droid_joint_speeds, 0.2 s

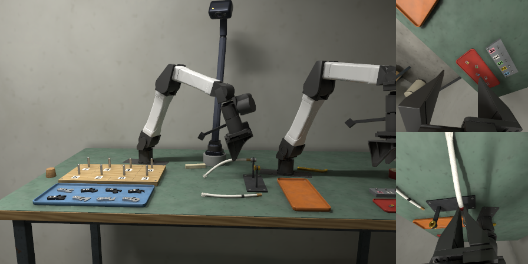R joints 74 24 84 52 84 -29, 178 107 82, -1 35 -94, -97 -23 -7, 8. L joints -49 23 71 78 87 1, 308 566 140, 13 7 -99, -76 65 -5, 75. Camera 1329 269 406, -95 -25 -19, -25 97 0

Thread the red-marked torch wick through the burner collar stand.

[0.00, 0.00, 0.00, -0.10, -0.04, 0.00, 1.00, 0.00, 0.00, 0.00, 0.00, 0.00, 0.00, 0.00]
